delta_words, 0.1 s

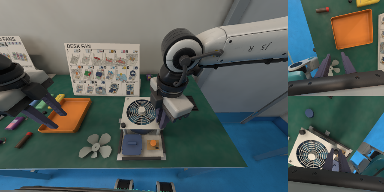R 64 327 179, 0 100 0, 38 0 -92, 17. L -314 310 182, 0 100 0, 5 0 100, 40. Base. Head 3 46. Camera 444, 0 72 69, 100 0 0

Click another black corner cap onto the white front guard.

R left 1 down 2 close 17 B500500500
